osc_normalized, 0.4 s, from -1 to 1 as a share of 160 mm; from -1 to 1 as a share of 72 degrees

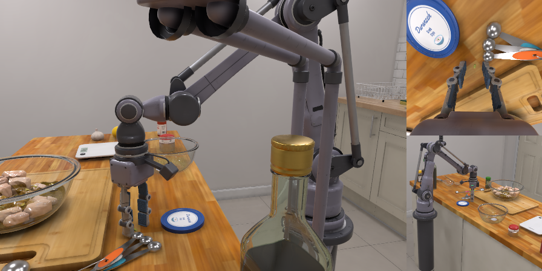R 294 271 19, 0 0 -100, -9 100 0, 36. Camera -135 676 352, 53 -81 -25, -84 -54 0

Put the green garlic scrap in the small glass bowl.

[-0.002, 0.011, -0.018, 0.004, 0.003, -0.117, 0.68]
